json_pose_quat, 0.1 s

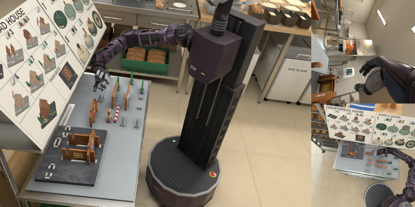R 563 -178 178, 77 53 -35, -25 76 60, 28, tips 12 19 105, 20 60 105, 6 59 105, -8 34 56, -18 33 50. Base. Camera 1032 601 855, -57 -53 -63, -74 66 11
{"arm": {"position": [0.563, -0.178, 0.178], "rotation": [0.451, 0.037, 0.822, 0.345], "gripper": 0.028, "thumb": [0.012, 0.019, 0.105], "index": [0.020, 0.060, 0.105], "middle": [0.006, 0.059, 0.105], "ring": [-0.008, 0.034, 0.056], "little": [-0.018, 0.033, 0.050]}, "base": [0.000, 0.000, 0.000]}

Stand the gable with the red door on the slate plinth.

{"arm": {"position": [0.554, -0.196, 0.166], "rotation": [0.485, -0.037, 0.811, 0.326], "thumb": [0.013, 0.019, 0.105], "middle": [0.006, 0.060, 0.105], "ring": [-0.008, 0.034, 0.055]}}
